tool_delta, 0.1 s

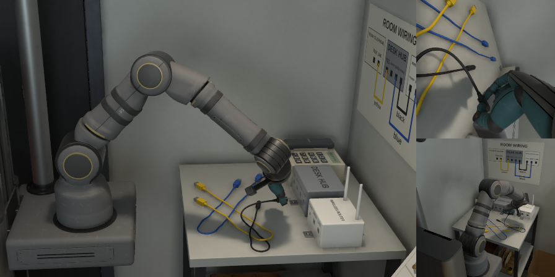R 196 717 1301, 40 91 7, -17 0 98, 3, tips 16 27 90, 16 48 92, 5 37 53. Base. Camera 767, 1 39 92, 100 -2 0

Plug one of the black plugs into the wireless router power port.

R497479508505500512497t500507497i501493496m500500500 B500500500
